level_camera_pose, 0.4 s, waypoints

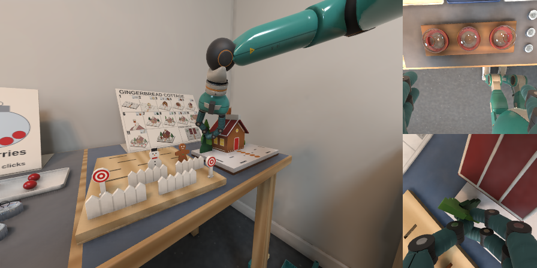R 26 81 452, -9 88 46, 97 19 -17, 0, tips 0 -4 144, 12 8 147, -12 0 143. L -416 -125 -57, 0 100 0, 83 0 56, 126, tips 0 75 145, 12 -74 147, -12 -74 147. Base. Head -34 10. Camera 171, 0 18 98, 100 0 0
R506520363491588546597519483000t500500500i500500500m500500500 L396469236500600500583500556126t500500500i500500500m500500500 B500500500 E500500

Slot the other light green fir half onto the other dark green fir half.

R506525363t500520488i500471482m500486492 E499501
